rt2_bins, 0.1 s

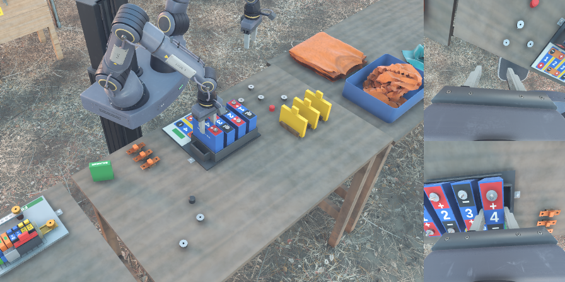R 431 -144 129, 0 0 -100, -34 -94 0, 40. L 371 331 217, 0 0 -100, 0 -100 0, 58. Base. Camera 994 -1105 1213, -34 60 -72, 87 49 0

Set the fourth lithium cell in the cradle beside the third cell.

0 128 128 123 128 128 128 255 128 128 128 128 128 128 121 128 128 128
